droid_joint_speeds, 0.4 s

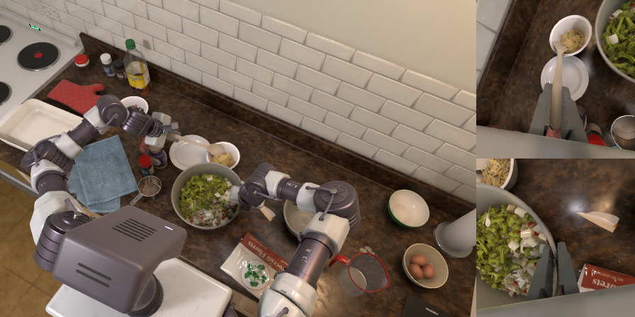R joints 87 11 -119 96 -48 -17 156, 504 5 91, 20 20 -96, 28 -95 -14, 10. L joints 38 54 -31 96 -67 -21 22, 586 312 172, 50 -30 -81, -87 -20 -46, 14. Torso joints 937. Camera 24 -150 1223, 48 19 -86, 46 -89 6

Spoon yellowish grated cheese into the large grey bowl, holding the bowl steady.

[0.00, 0.00, 0.00, 0.00, 0.00, 0.00, 0.00, 1.00, 0.35, 0.02, -0.38, -0.17, -0.15, 0.28, 1.12, 1.00, -0.001]
